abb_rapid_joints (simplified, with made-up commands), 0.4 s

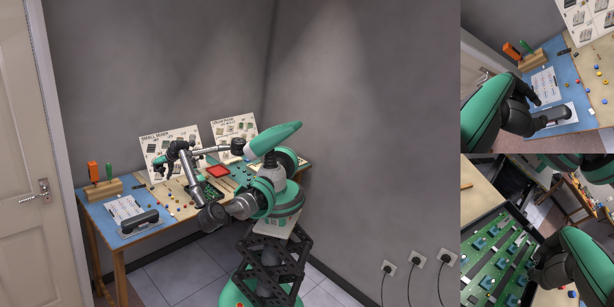R joints 102 11 -93 67 134 -95 -109, 449 49 45, -5 13 -99, -96 26 8, 5, tips 15 33 124, 15 62 126, 7 44 68, -10 42 61, -22 41 55. L joints 148 78 -99 107 97 -87 21, 473 335 290, 0 0 -100, -99 17 0, 8, tips 15 -30 124, 15 -63 125, 7 -44 74, -10 -40 66, -21 -39 60. Torso joints 190. Base. Camera -295 1347 1065, 36 -82 -45, -89 -44 8
T_ROB_R: MoveAbsJ [102.1,10.7,-93.2,67.3,133.5,-95.2,-109.4], v10, fine, tool0;
T_ROB_R: g_MoveTo 5.1;
T_ROB_R: Set_thumb [14.9,32.9,124.1];
T_ROB_R: Set_index [15.2,62.0,125.9];
T_ROB_R: Set_middle [6.5,43.9,67.9];
T_ROB_R: Set_ring [-10.3,41.7,60.6];
T_ROB_R: Set_little [-22.1,40.7,54.9];
T_ROB_L: MoveAbsJ [147.9,77.6,-99.3,106.7,97.3,-87.3,21.0], v10, fine, tool0;
T_ROB_L: g_MoveTo 8.4;
T_ROB_L: Set_thumb [15.0,-30.1,124.4];
T_ROB_L: Set_index [15.1,-63.4,125.4];
T_ROB_L: Set_middle [6.6,-43.7,74.3];
T_ROB_L: Set_ring [-9.7,-40.4,66.0];
T_ROB_L: Set_little [-21.3,-39.0,59.5];
Set_torso [189.8];
Set_base [0.0,0.0,0.0];

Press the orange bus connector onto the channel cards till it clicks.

T_ROB_R: MoveAbsJ [103.3,11.4,-92.6,68.2,134.4,-95.7,-108.0], v40, fine, tool0;
T_ROB_R: g_MoveTo 5.5;
T_ROB_R: Set_thumb [14.9,32.2,124.1];
T_ROB_R: Set_index [15.5,61.0,125.9];
T_ROB_R: Set_middle [6.5,43.7,73.8];
T_ROB_R: Set_ring [-10.3,40.6,65.8];
T_ROB_R: Set_little [-20.9,39.0,59.4];
T_ROB_L: g_MoveTo 8.3;
T_ROB_L: Set_thumb [14.8,-30.2,124.4];
T_ROB_L: Set_index [15.8,-62.9,125.4];
T_ROB_L: Set_middle [6.5,-43.7,74.4];
T_ROB_L: Set_ring [-9.8,-40.3,65.2];
T_ROB_L: Set_little [-20.8,-39.1,58.9];
